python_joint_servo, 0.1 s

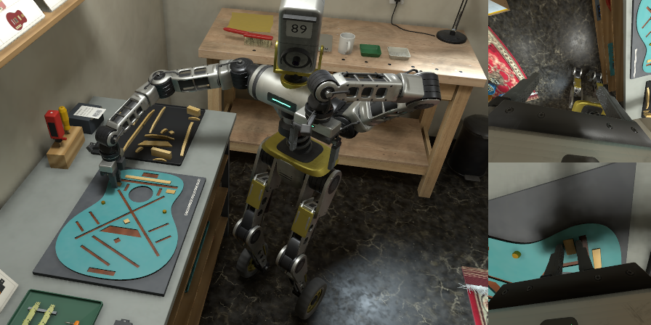R joints 75 52 -90 61 -92 75 69, 518 -422 34, 0 0 -100, -87 -50 0, 24. L joints -11 135 39 103 138 -97 37, 341 266 425, 0 0 -100, 0 -100 0, 110. Torso joints 436. Base. Camera 1200 729 1181, -60 -48 -64, -65 76 3
right.servo_j([1.307, 0.914, -1.572, 1.065, -1.611, 1.309, 1.201])
right.gripper.move(0.024)
left.servo_j([-0.185, 2.355, 0.678, 1.799, 2.416, -1.699, 0.640])
left.gripper.move(0.110)
torso.move(0.436)
base.move(0.000, 0.000, 0.000)

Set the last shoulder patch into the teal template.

right.servo_j([1.320, 0.928, -1.570, 1.086, -1.612, 1.323, 1.205])
left.servo_j([-0.184, 2.355, 0.677, 1.800, 2.416, -1.699, 0.640])
